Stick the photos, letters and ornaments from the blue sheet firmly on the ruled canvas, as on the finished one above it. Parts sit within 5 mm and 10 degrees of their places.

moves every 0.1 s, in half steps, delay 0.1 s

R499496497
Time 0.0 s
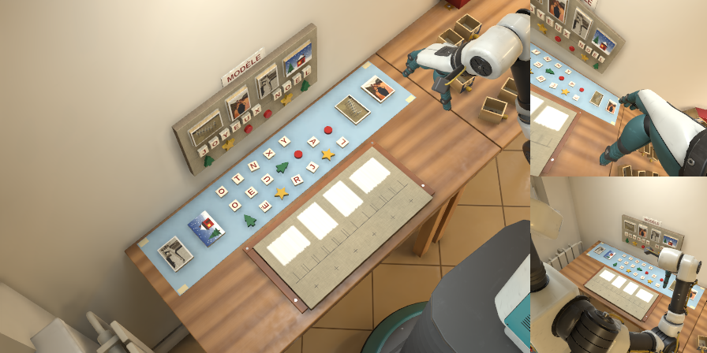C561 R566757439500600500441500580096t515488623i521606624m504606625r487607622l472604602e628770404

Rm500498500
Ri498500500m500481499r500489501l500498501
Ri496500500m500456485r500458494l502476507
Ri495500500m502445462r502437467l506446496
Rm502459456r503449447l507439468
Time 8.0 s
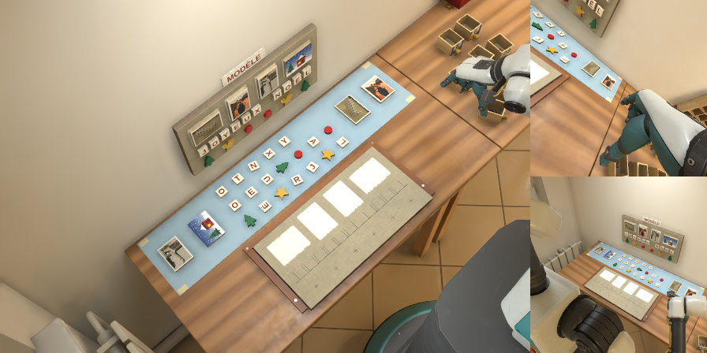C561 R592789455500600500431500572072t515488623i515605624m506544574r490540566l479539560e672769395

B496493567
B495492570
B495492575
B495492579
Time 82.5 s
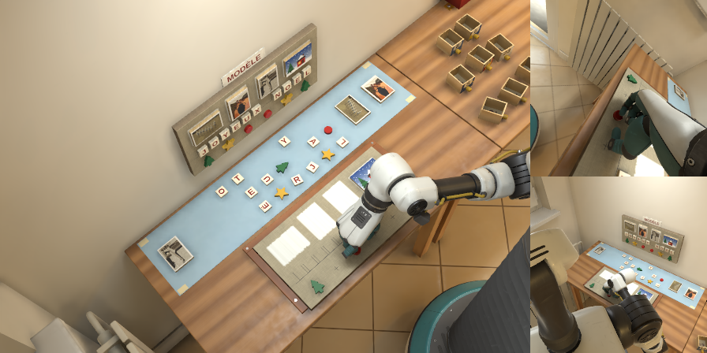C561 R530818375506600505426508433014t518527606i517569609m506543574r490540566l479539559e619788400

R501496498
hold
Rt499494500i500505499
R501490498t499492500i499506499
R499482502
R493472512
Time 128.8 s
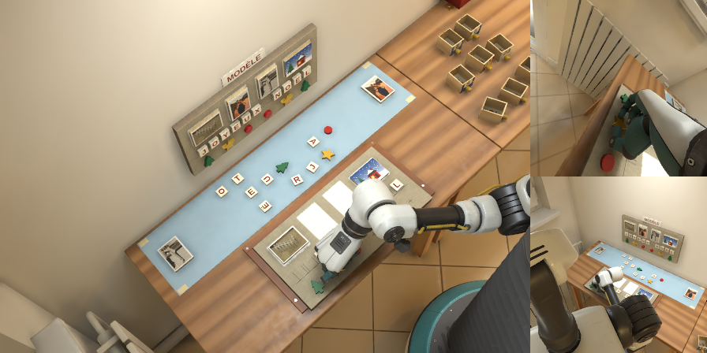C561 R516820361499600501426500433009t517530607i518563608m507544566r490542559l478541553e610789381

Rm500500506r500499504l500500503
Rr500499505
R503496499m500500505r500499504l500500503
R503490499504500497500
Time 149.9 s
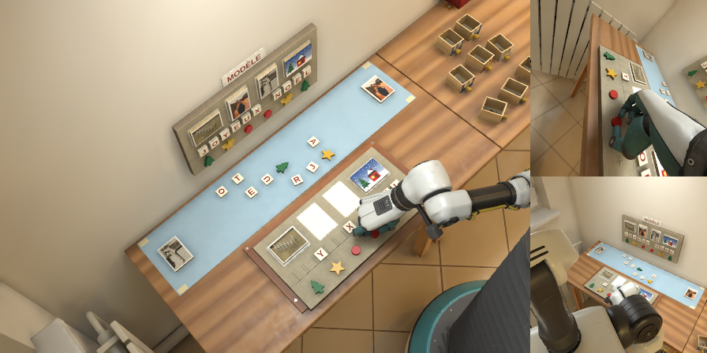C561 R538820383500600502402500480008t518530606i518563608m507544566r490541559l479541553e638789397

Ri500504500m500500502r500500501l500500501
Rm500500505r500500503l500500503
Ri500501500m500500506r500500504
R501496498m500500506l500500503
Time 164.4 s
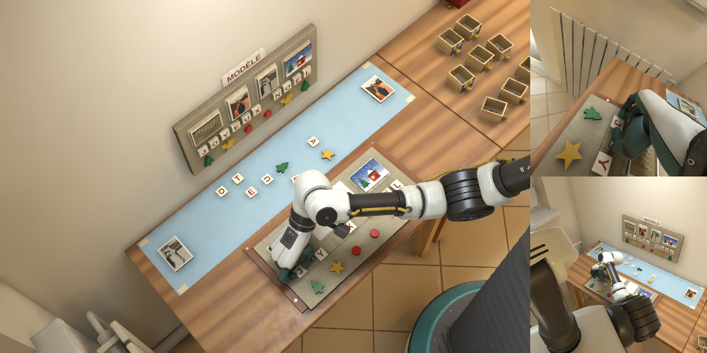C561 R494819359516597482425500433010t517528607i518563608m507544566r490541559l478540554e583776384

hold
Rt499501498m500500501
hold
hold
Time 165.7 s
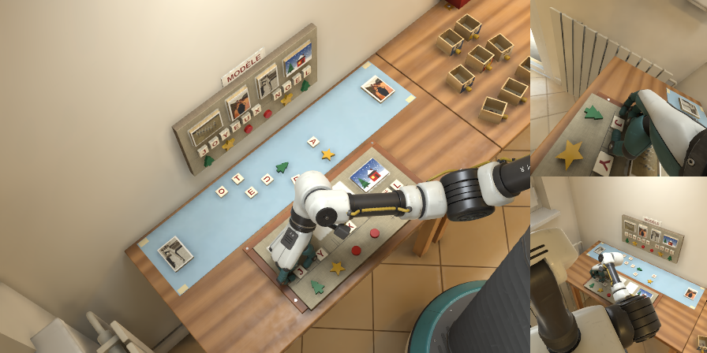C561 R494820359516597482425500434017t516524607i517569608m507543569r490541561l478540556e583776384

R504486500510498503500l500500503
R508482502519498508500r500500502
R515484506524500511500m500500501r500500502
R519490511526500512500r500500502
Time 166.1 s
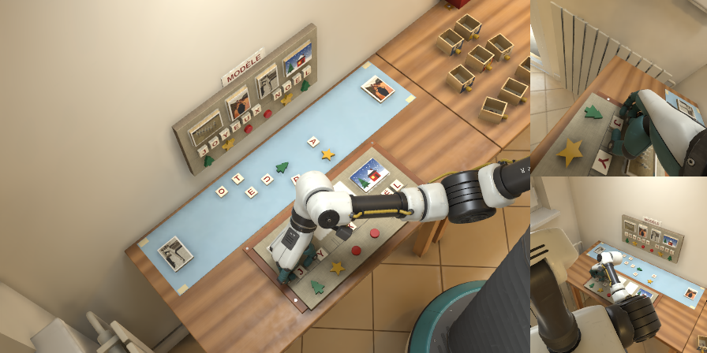C561 R495818360513598489426502433016t517525606i518569607m506543574r490541563l479539559e584777382

R522496514524500511500
R517498511519498508500r500499501
R509500505r500499501
R503502499
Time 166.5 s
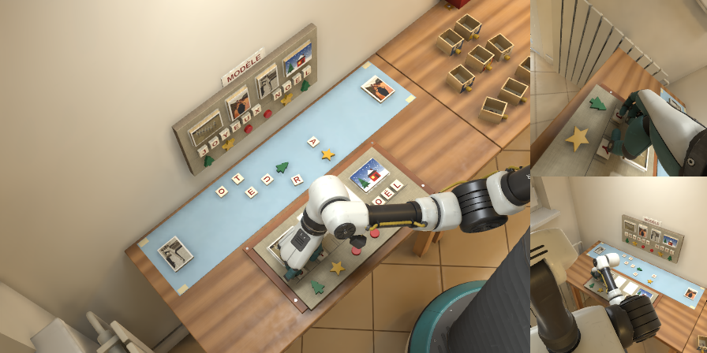C561 R498818363506600504426507433016t517525606i518569607m506543574r490541565l479539559e589781379

R501508498r500500501
R503510499
R504512497
R505512498i499501501
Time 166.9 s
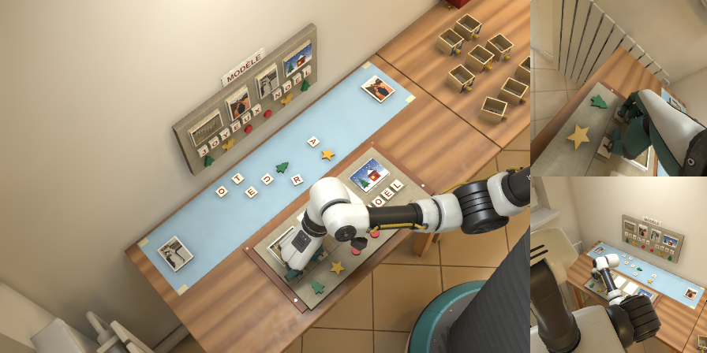C561 R498819363505600505426508433016t517525606i518568607m506543574r490540566l479539559e589781379

Ri499501502
R504506500
R504500500i499502503
R504494500i499502503
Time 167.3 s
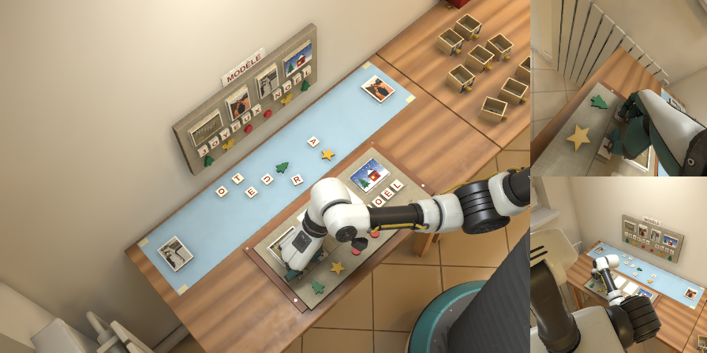C561 R498819363505600505426507433016t517525606i517567606m506543574r490540566l479539560e590781379

R504488500i499502503
R503486499
hold
Ri500499499
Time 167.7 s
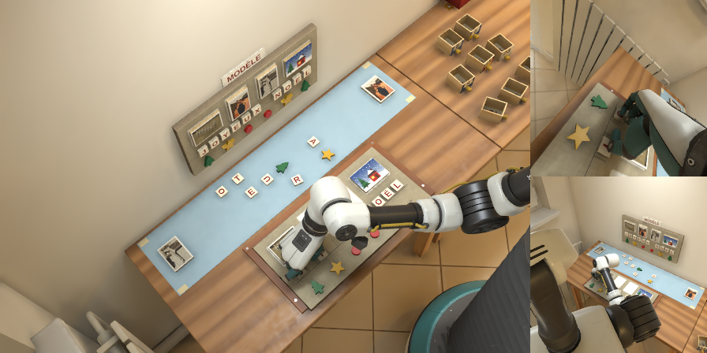C561 R498818363506600505426508433017t517525606i517569609m506543574r490540566l479539560e589781379

Ri500499498
hold
R503494499t499495500i499505499
R500482504i499506500
R497470514502500501500
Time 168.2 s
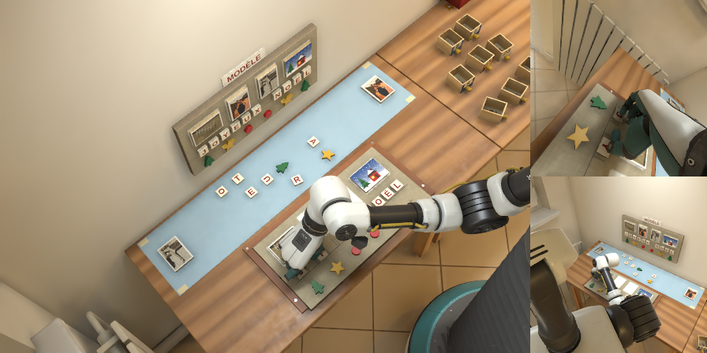C561 R498817363506600505426508433020t517522606i517571608m506543574r490540566l479539560e589781379

R488462534503502504500
R480464557503502504500
R470470584503500506500
R466480600505500507500
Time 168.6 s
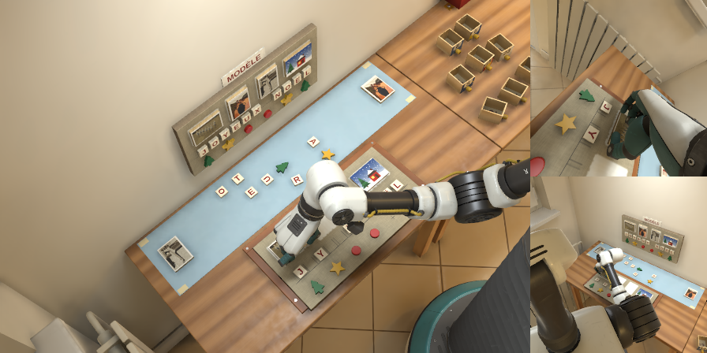C561 R495811372504600507425507434024t516520606i516575608m506543574r490540566l479539560e587779384

R465490606509502509500
R464498608508502511500
R465506606509500512500
R463510605508500511500
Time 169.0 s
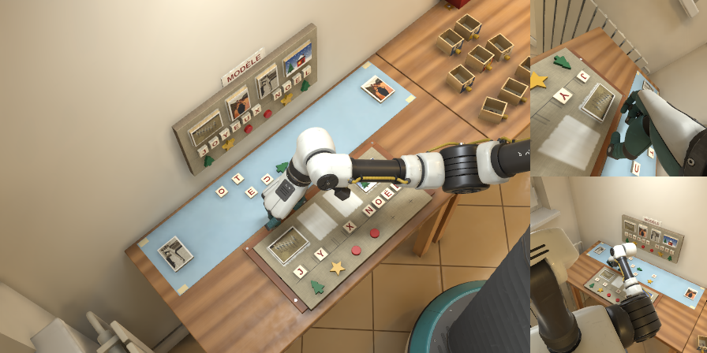C561 R487810394498599511425506435024t516520606i516575608m506543574r490540566l479539560e583773398

R464514603508500511500
R467520598509502509500
R473524583507502508500
R478524565
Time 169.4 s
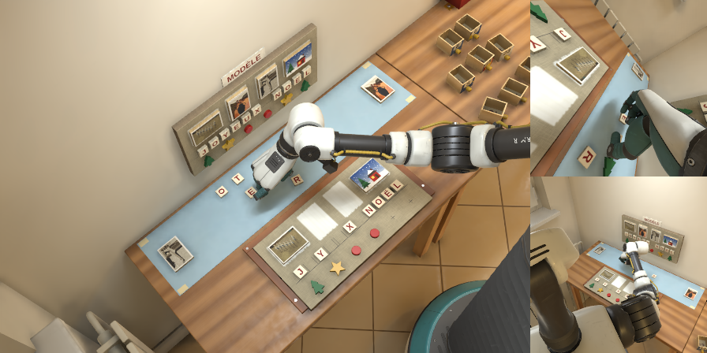C561 R479814414492598517424504435024t516520606i516575608m506543574r490540566l479539560e578766406

R485524544503500504500
R491522525503500504500
R499514511
hold
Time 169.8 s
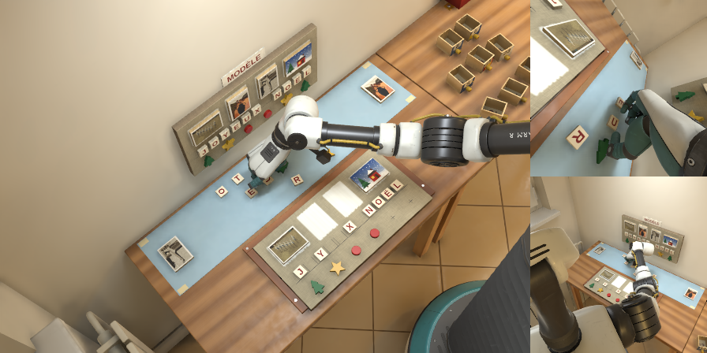C561 R476820423489598518424504435024t516520606i516575608m506543574r490540566l479539560e573760406

hold
hold
R499506497t501504501i501495500
R498514495
R498516495i501495500
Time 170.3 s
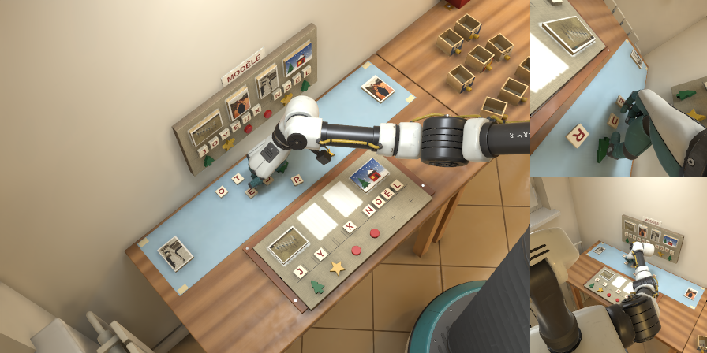C561 R476821424489598518424503435023t516521606i516574608m506543574r490540566l479539560e572759406

R502508496t500503500i500495500
R504502497i500495500
Rt500502500i500495500
R503498499t501502500i501495500
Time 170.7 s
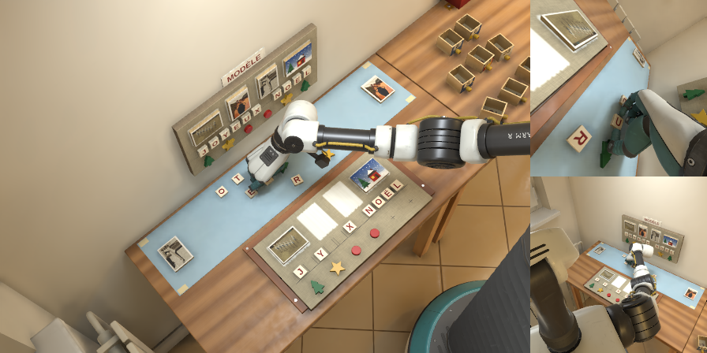C561 R475824423489598518424503435015t517525607i517567608m506543574r490540566l479539560e570758405

Rt500503500i500499500
Rt500504499
Rt500504499
Rt500504500
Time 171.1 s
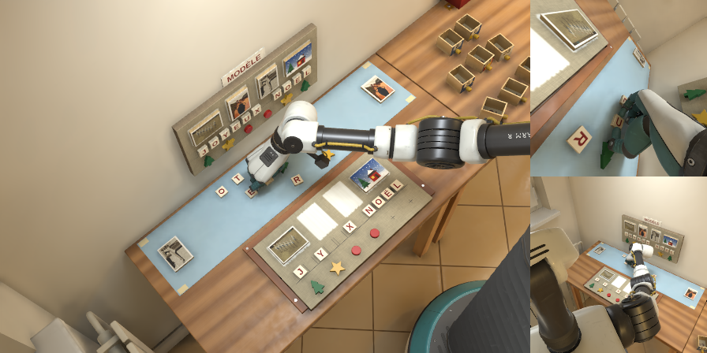C561 R475824423489598518424503435011t517528607i517565608m506543574r490540566l479539560e570758404

Rt500499500i500497499
R504490497t500501499i501495498m500500498r500500498l500501499
R504484497t500504498i501492497m500500497r500500497l501500497
R507468499500502500500t501504498i501495498m500500497
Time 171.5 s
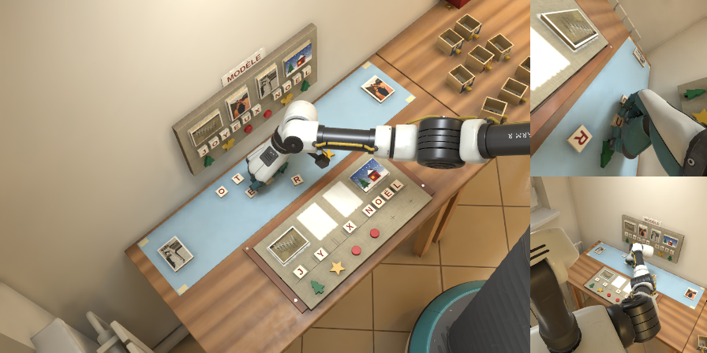C561 R475824423489598518424503435010t517529607i518564608m506543574r490540566l479539559e570758404

R513454501498506499500t501507498i501494498m500500497r500500497l501501497
R529442502496516498500t501507497m500500497r500500497l501500497
R543438501493526496500i501493497m500500497l500500498
R557440504490536497500m500500497r500500497l500500498
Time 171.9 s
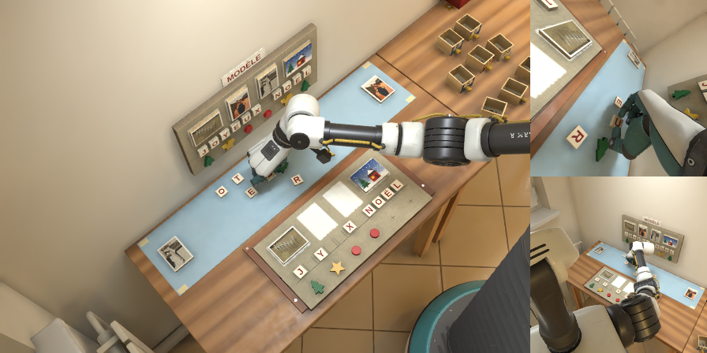C561 R477816423490598518421503439010t518529607i518563608m506543570r490540562l479540555e576762408

R572442505489546496500
R586448506486554497500m500500497r500501497l500501498
R597456505483558498500
R604466507482560499500m500500497l500501498
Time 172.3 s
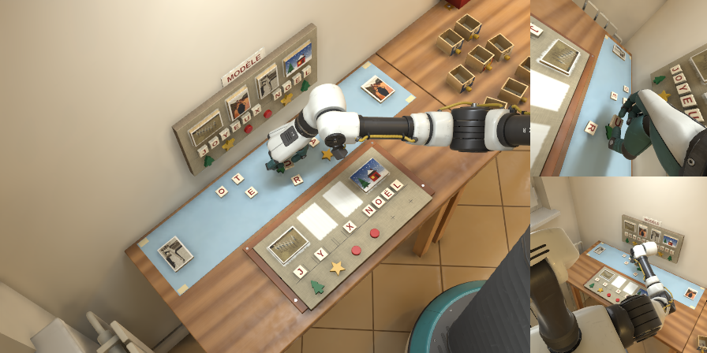C561 R491806425497599513406502465010t518529607i518564608m506543566r490541559l479540553e593769420

R601480507484552500500i501493497m500501498r499501498
R588492505487540499500
R565506502491526500500
R542514498494516499500m500501499r500502499l500501499
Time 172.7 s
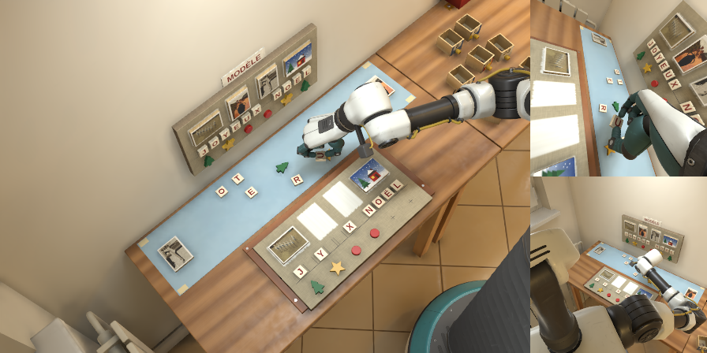C561 R511802426499600503400499500010t518529607i518564608m506544563r490542556l478541551e614762439

R520512497
hold
hold
hold
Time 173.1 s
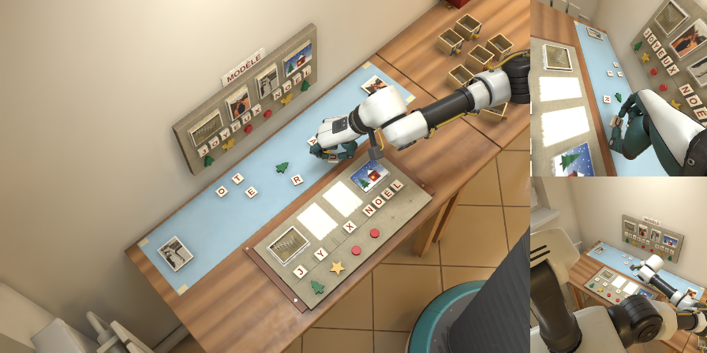C561 R516804426500600500400500507010t518529607i518564608m506545562r490543556l478542550e619758444

hold
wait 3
R498498499
hold
hold
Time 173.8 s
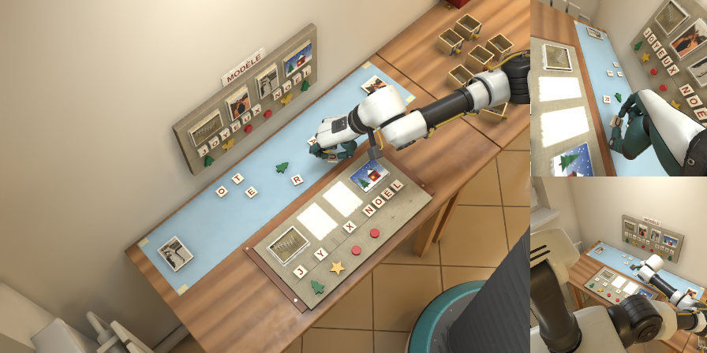C561 R516804426500600500400500507010t518529607i518564608m506545562r490543556l478542550e619758443

hold
B502501500
B508504500
B516507500
B524511501
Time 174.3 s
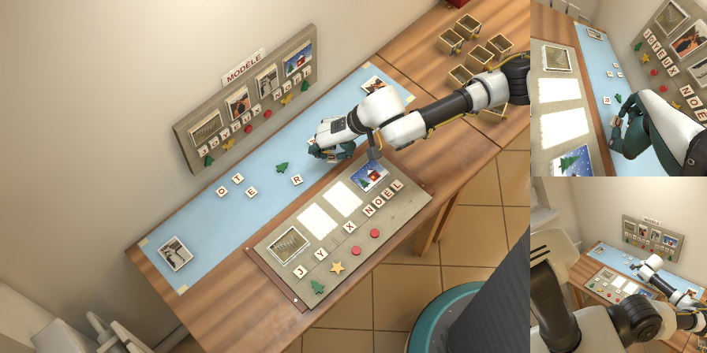C561 R515804425500600500400500507010t518529607i518564608m506545562r490543556l478542550e618758442

B530514501
B537517501
B543520501
B547522501
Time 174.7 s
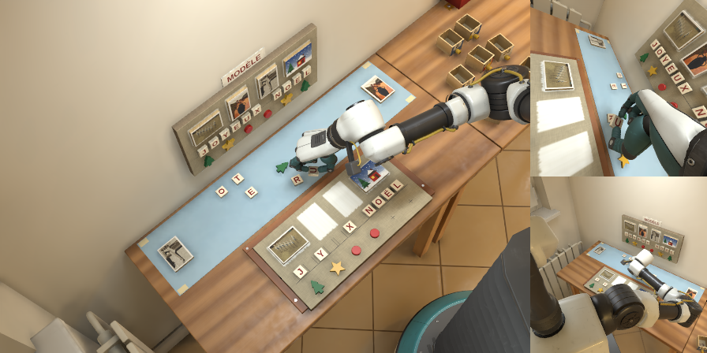C561 R502804416500600500400500507010t518529607i518564608m506545562r490543556l478542550e607759434

R499498497 B549523501
B551524501
B552525501
B551524501
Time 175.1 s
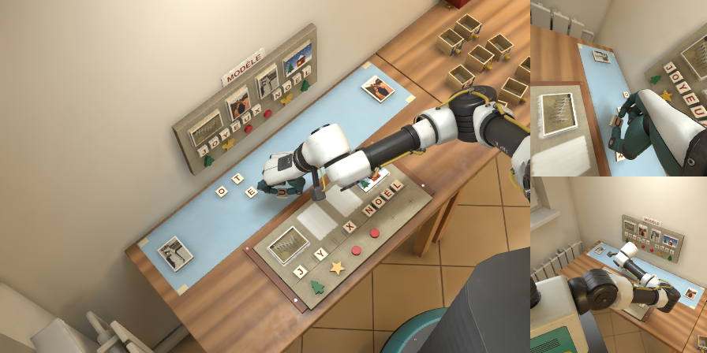C561 R483804401500600500400500506010t518529607i518564608m506545562r490543556l478542550e588758421

B550523502
B547522502
B542520501
B537517500
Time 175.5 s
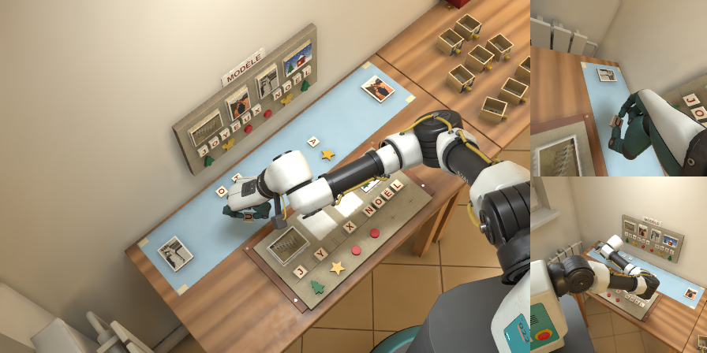C561 R464804387500600500400500506010t518529607i518564608m506545562r490543556l478542550e569758407

B531514501
B524511501
B517508500
B509504500
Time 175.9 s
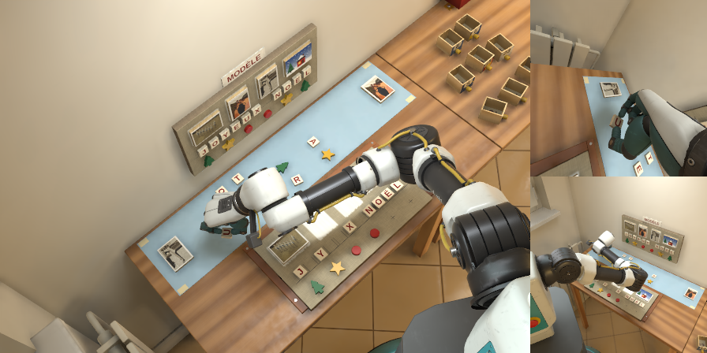C561 R453804379500600500400500506010t518529607i518564608m506545562r490543556l478542550e557757399

hold
Rt499507496
hold
hold
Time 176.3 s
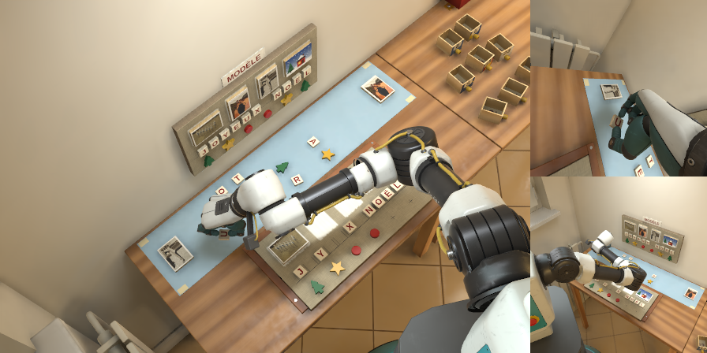C561 R453804378500600500400500506010t517529607i518564608m506545562r490543556l478542550e555757397

hold
R513498498502504501500
R530498500503508499500
R556498501505518498500
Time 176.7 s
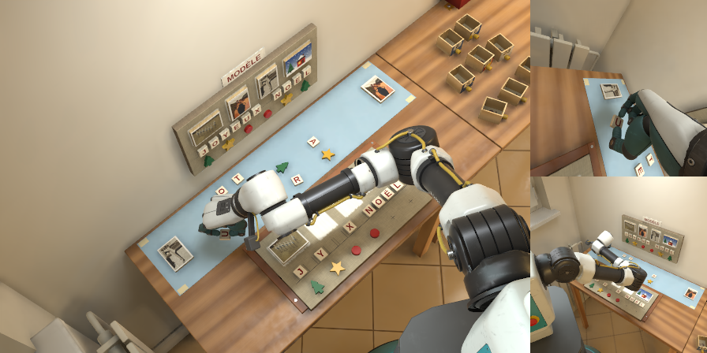C561 R454804378500600501400500507010t517529607i518564608m506545562r490543556l478542550e556757398

R575498500508530498500
R594500499511544497500
R601500498514552496500
R600502500515558494500
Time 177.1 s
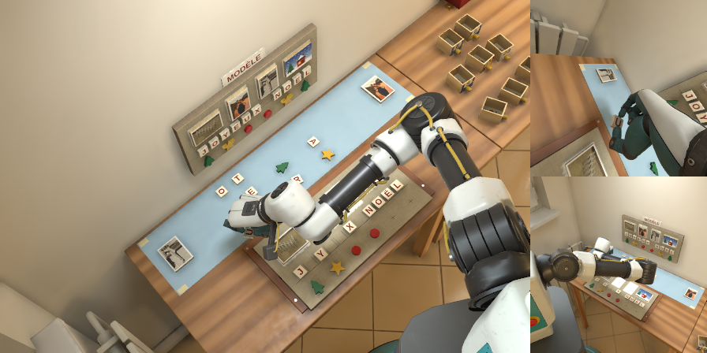C561 R470804379502600506405500530010t517529607i518564608m506545562r490543556l478542550e562743406

R595504502513558493500
R603508499512558491500
R612510500513554489500
R618516501509540491500
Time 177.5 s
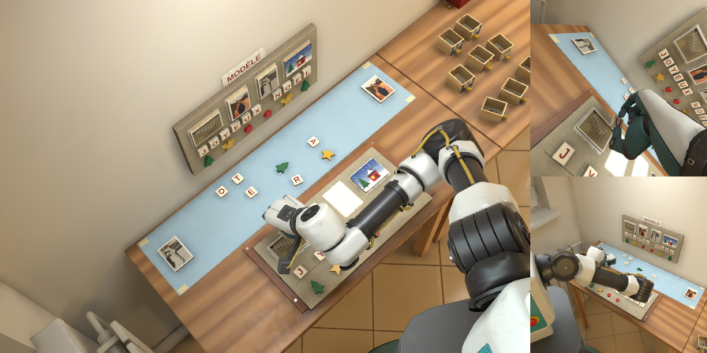C561 R490805380510599513423500564010t517529607i518564608m506545562r490543556l478542550e573756399

R617520503506524494500
R605524505
R583528502
R557532499
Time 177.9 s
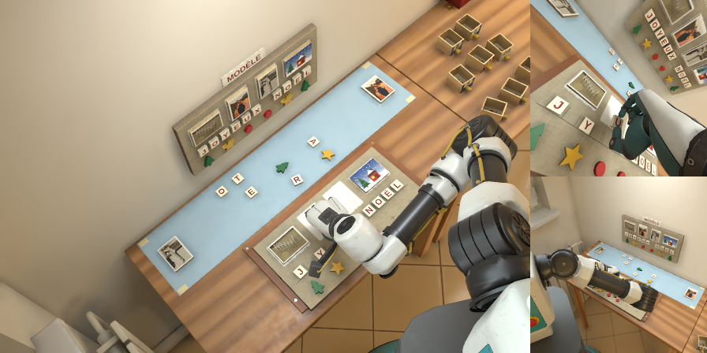C561 R513810381515598514434499575010t517529607i518564608m506545562r490543556l478542550e587753399

R536534497
R516524495
Rt501507497i501493497
hold
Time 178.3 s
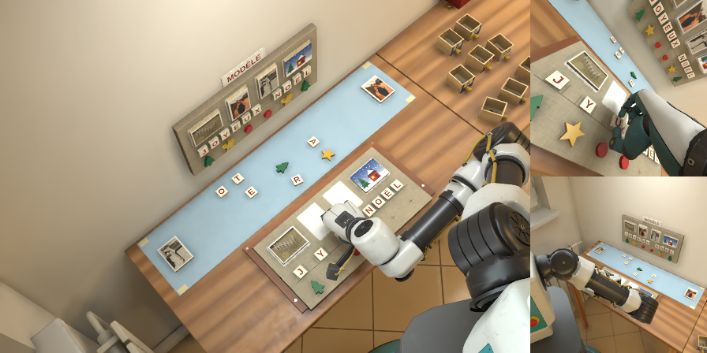C561 R520815381515598514434500575010t517529607i518564608m506545562r490543556l478542550e598753394

hold
hold
hold
hold
R497498494
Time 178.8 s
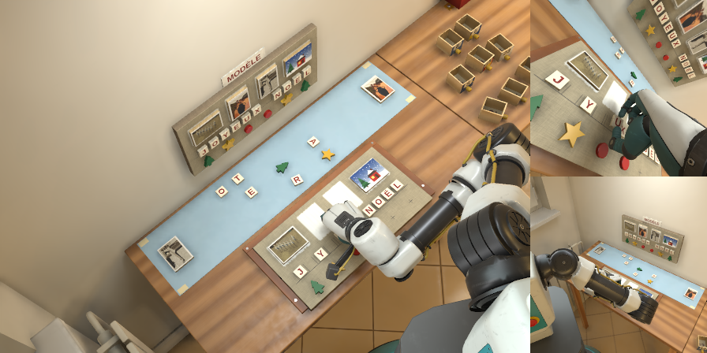C561 R519815381515598514434500575010t517529607i518564608m506545562r490543556l478542550e598754394

R497498494
hold
hold
R496510498500502500500
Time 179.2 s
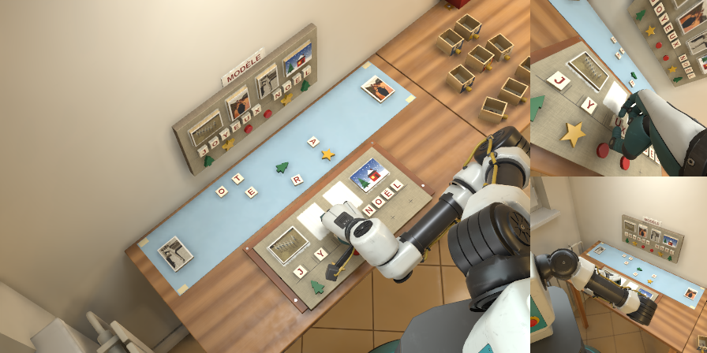C561 R519815381515598514434500575010t517529607i518564608m506545562r490543556l478542550e598755393

R495520497
R496520495
R497512496
R497504496500500500500
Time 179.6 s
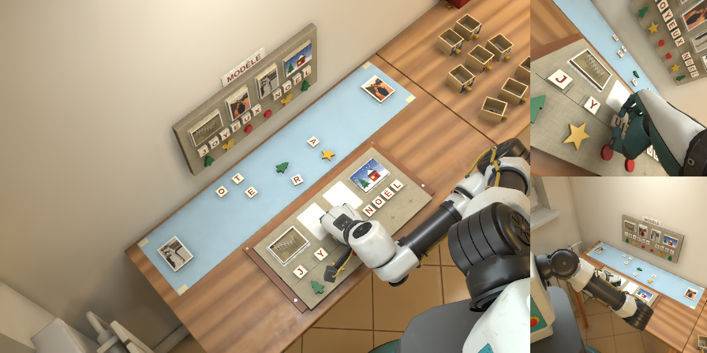C561 R519819381515598514435500576010t517529607i518564608m506545562r490543556l478542550e600760388

hold
hold
Rt501505498i501495498
Rt500501499i500499499
R499498497t500499500i500501500
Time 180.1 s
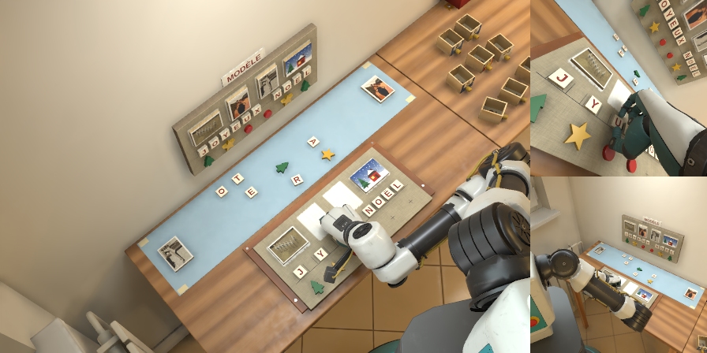C561 R519819381515598514435500576010t517529607i518564608m506545562r490543556l478542550e601760387

Rt500496500i500504500
Rt499495501i499505500
Rt500497500m500499504r500498504l500499503
Rm500498507r500499503
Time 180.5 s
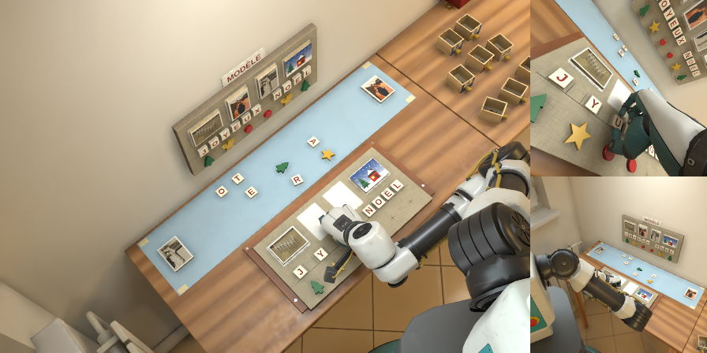C561 R519819381515598513435500576016t516525607i517568608m506545563r490543556l478542550e601760388

Rm500499508r500498507l501498506
R497496496498500499500m500500506r500499504l501499503
R497490496496502498500m500500505r500500504
R501486494494502494500i500499499r500500502l500500502
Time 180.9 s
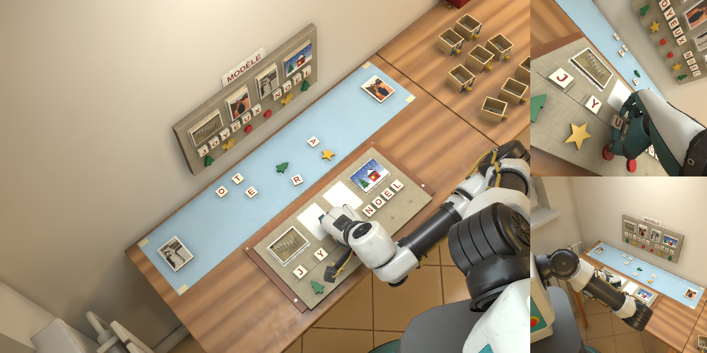C561 R519819381516598513435501576016t517525607i517569608m506544571r490541562l479540556e600760388

R512490482493502492500r500500502
R521494475493502492500r500500502
R517498477r500500502l500500502
R507502488r500499501
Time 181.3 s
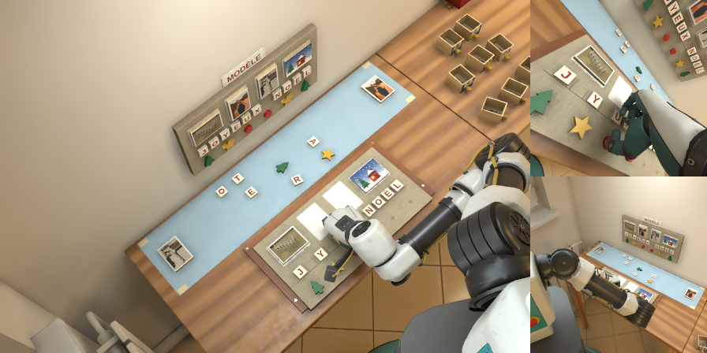C561 R521818378520598508436507577016t517525607i517568607m506543574r490541565l478540558e599757391

R498508495r500499501
R496512498l501500501
R496512498
R499514497498500499500i500501501
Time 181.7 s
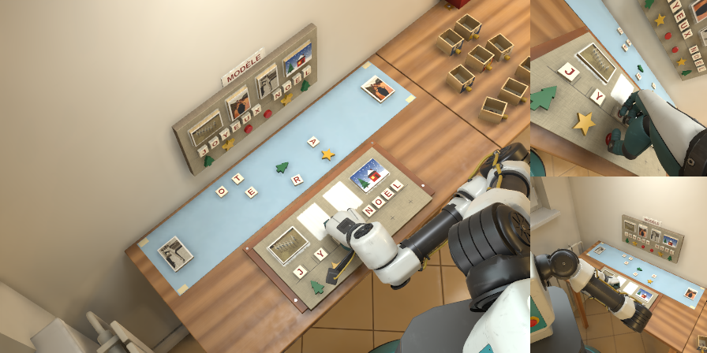C561 R522819377520598508436507577015t517525607i517567606m506543574r490540566l479539559e601760387

hold
Ri499502503
R499504497i499502504
R499498497
